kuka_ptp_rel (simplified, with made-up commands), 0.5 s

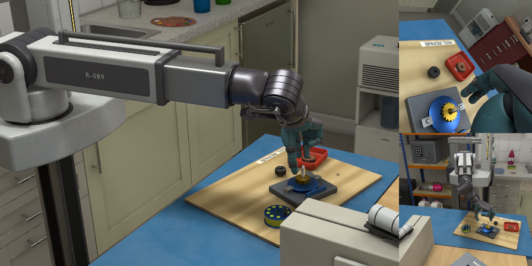R joints -16 88 115 37 -85 -97, 593 269 103, 10 3 -99, -31 95 -1, 61, tips 15 10 122, 24 86 123, 6 86 123, -8 32 78, -18 32 70. Torso joints 705. Camera 1248 -819 751, -59 69 -41, 77 63 -6

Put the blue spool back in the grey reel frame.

PTP_REL {A1 8.29, A2 -2.85, A3 -70.1, A4 5.63, A5 12.05, A6 -19.27}
GRIP(69.6)
SET_thumb({thumb_x 0.0, thumb_y -1.3, thumb_z 0.0})
SET_index({index_x 0.0, index_y 0.9, index_z 0.0})
SET_middle({middle_x 0.0, middle_y 1.3, middle_z 0.0})
